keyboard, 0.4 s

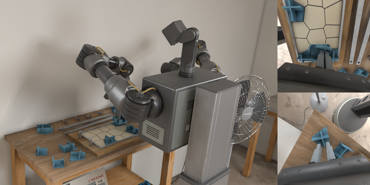R 216 757 1738, 0 100 0, 4 0 -100, 17. L -53 721 1623, 0 100 -1, -49 0 87, 3. Base. Camera 808, 3 33 94, 100 -8 0

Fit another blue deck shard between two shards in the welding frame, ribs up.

R> d1 L> d12 f11 w7 q8 x3
